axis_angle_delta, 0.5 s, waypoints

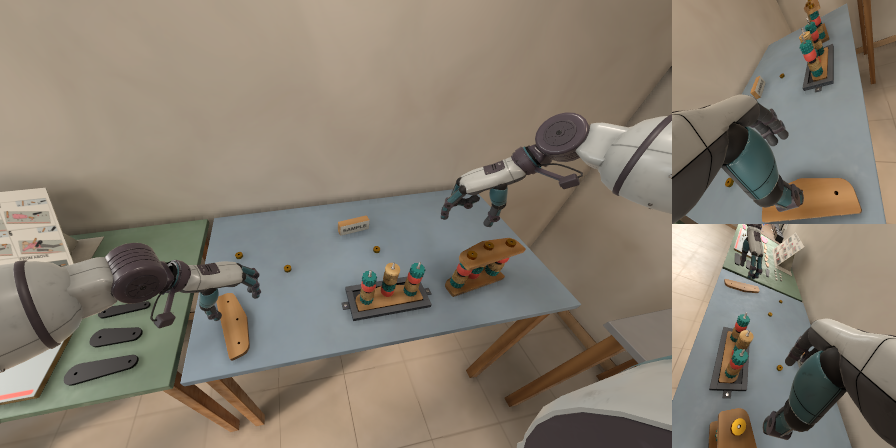R 534 -486 1059, 0 0 -100, 51 86 0, 59, tips 21 2 153, 22 110 155, 9 55 93. L 539 131 916, 1 -1 -100, -45 89 -2, 79, tips 21 -8 154, 34 -108 155, 9 -108 155. Camera 137 -22 1528, 69 -19 -70, -27 -96 0

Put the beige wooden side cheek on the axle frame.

right position: 0.0 0.0 -0.1; rotation: 0.25 0.95 0.16 0.1; gripper: 3.4; thumb: 0.2 1.7 -1.2; index: 0.3 -2.0 -2.0; middle: 0.0 0.0 0.0
left position: 1.8 3.6 -6.0; rotation: -0.05 0.02 -1.00 14.0; thumb: 0.0 0.0 0.0; index: 0.0 0.0 0.0; middle: 0.0 0.0 0.0
